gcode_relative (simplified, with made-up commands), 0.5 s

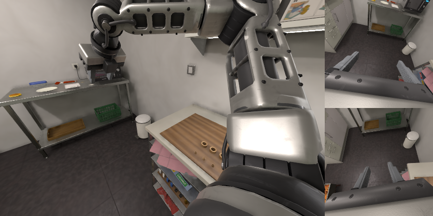R 529 -211 1279, 68 2 -73, 3 -100 0, 50. L 449 249 1168, 82 -17 -54, -20 -98 1, 110. Base. Head -48 29. Camera 100 -67 1369, 59 -65 -48, -74 -67 0

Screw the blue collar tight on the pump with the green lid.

T1 G91 G1 X-0.4 Y-2.1 Z-0.4
T2 G91 G1 X-0.2 Y-1.6 Z0.2
M100 (base) -14.1 -0.4 2.1
